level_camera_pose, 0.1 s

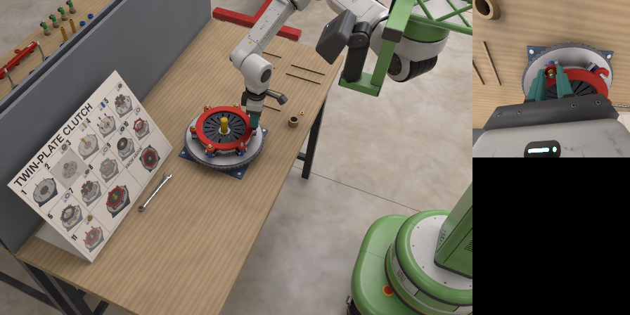R 65 1141 1056, 0 100 0, -19 0 -98, 23. Base. Camera 1250, 0 79 62, 100 0 0
R516785514500600500481500402023 B500500500

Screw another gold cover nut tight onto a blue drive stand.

R516785514500600500521500402000
